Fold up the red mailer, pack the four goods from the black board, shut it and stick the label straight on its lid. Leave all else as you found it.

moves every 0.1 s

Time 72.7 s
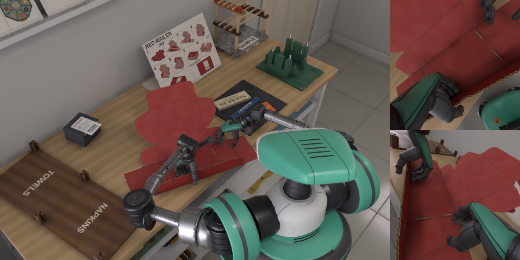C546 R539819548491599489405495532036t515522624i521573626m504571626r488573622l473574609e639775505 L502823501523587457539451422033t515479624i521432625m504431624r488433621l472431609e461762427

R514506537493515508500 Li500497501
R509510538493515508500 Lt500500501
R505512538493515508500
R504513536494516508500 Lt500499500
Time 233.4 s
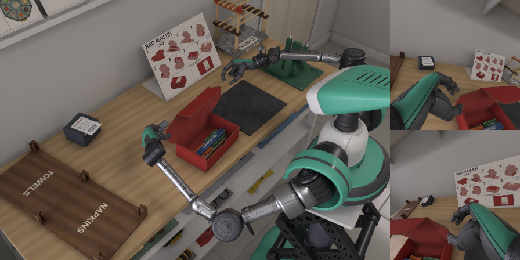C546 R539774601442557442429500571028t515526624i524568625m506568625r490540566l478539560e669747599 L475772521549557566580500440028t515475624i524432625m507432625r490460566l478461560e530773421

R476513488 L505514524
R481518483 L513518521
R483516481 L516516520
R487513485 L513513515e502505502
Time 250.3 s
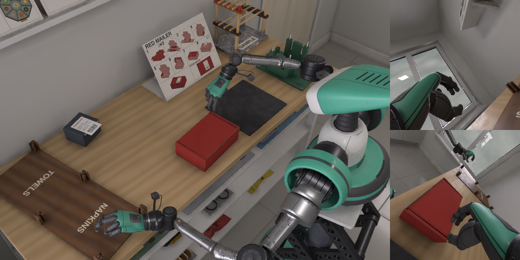C546 R527793580487599506440497420026t515527625i524567625m506567625r490540566l479540559e628752595 L429791426416550480549586512030t515476624i524431626m506431625r490460566l479461560e548773387

hold
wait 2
B500501497
B501504489
B502509477
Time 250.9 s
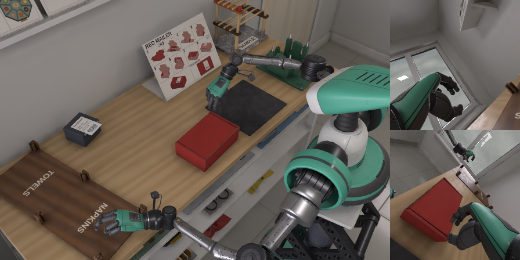C546 R528793581487599506439497421026t515527625i524567626m506567625r490540566l479540559e629752594 L428790429415550482549587511030t515476624i524431626m506431625r490460566l479461560e547773388

B503513464
B504517453
B505521443
B506525434
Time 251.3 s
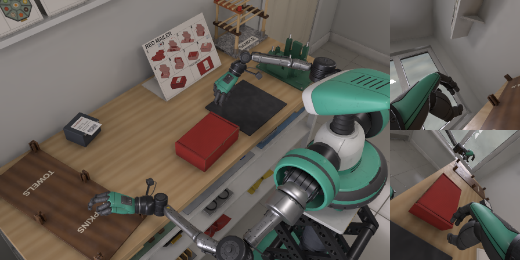C546 R537793589488599508429497429026t515527625i524567625m506567625r490540566l479540559e639752589 L418790451414550493550586504030t515476624i524431626m506431625r490460566l479461560e531773395

B506527427
B507528423
B508529420
B508529419
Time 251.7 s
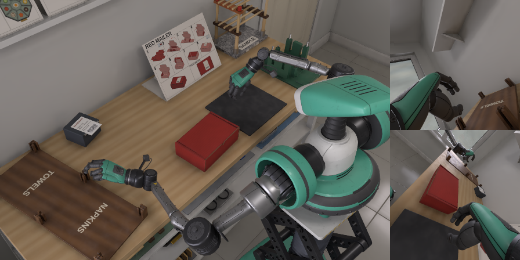C546 R555793599490599510415497447026t515527625i524567625m506567625r490540566l479540559e655752577 L408790490414550512550586494030t515476624i524431626m506431625r490460566l479461560e506773412

B507529421
B507528425
B507526431
B506522438
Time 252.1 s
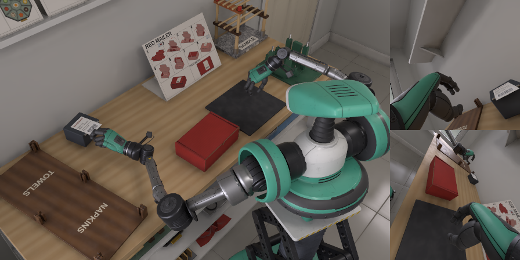C546 R575793605492599512406497466026t515527625i524567625m506567625r490540566l479540559e667752562 L408791531419550530547586483030t515476624i524431626m506431625r490460566l479461560e486773433

B504519448
B503515458
B502511470
B501506483
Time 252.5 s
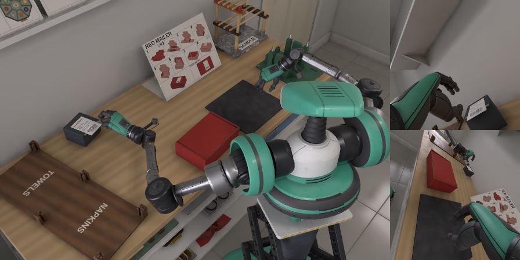C546 R587793607494599513402497479026t515527625i524567625m506567625r490540566l479540559e673752553 L412791555423550540545586477030t515476624i524431626m506431625r490460566l479461560e477773447

hold
hold
hold
L500499500
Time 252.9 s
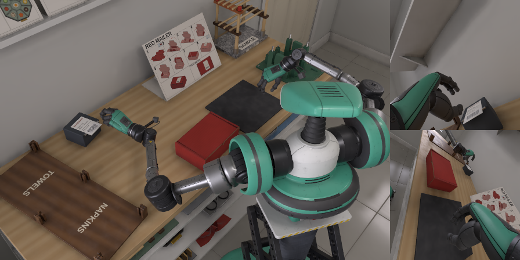C546 R588793607494599513402497480026t515527625i524567625m506567625r490540566l479540559e673752552 L412790557424550541544586476030t515476624i524431626m506431625r490460566l479461560e476773449

hold
hold
hold
hold
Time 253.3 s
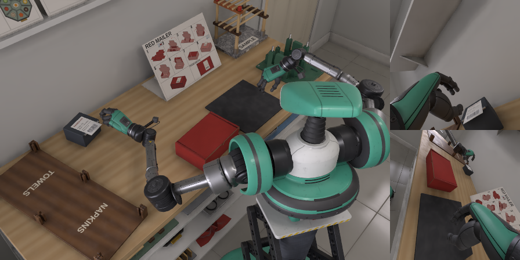C546 R588793607494599513402497480026t515527625i524567625m506567625r490540566l479540559e673752552 L412791557424550541544586476030t515476624i524431626m506431625r490460566l479461560e476773449

L492518501
L482536502
L477545503500499500500
L476541504
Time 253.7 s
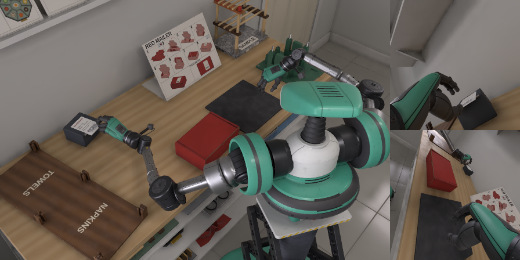C546 R588793607494599513402497480026t515527625i524567625m506567625r490540566l479540559e673752552 L405804558423550540544587477030t515476624i524431626m506431625r490460566l479461560e480779453

L476530508
L475516510
L479506510499499500500
L484502508
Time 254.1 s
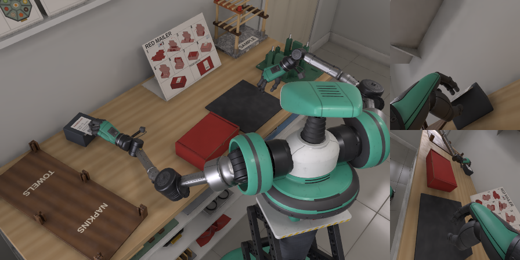C546 R588793607494599513402497480026t515527625i524567625m506567625r490540566l479540559e673752552 L395810562423550539544587477030t515476624i524431626m506431625r490460566l479461560e483783465

L491501504
hold
hold
Lt500498500i500503500m500503500
L500499500t500496500i500506500m500505500
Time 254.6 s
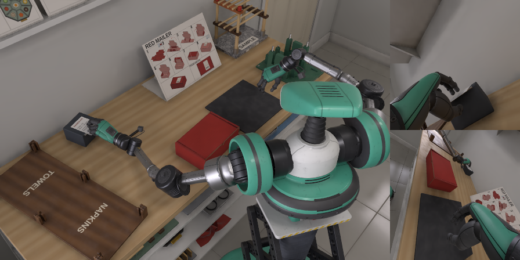C546 R588793607494599513402497480026t515527625i524567625m506567625r490540566l479540559e673752552 L393810562423550539544587477029t515476624i524431626m506431625r490460566l479461560e484783469

Lm500505500
Lt500496500i500506500m500505500
Lt500497500i500506500m500505500
Lt500497500i500506500m500505500
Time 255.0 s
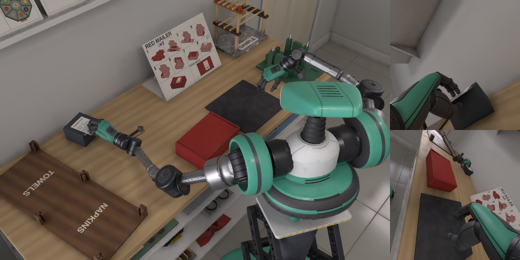C546 R588793607494599513402497480026t515527625i524567625m506567625r490540566l479540559e673752552 L393810563423550539544587477018t515471624i524439626m506438625r490460566l479461560e484783469

Lt500497500i500506500m500505500
Lt500496500m500505500
Lt500496500i500501499m500505500
Lt500496500m500501499
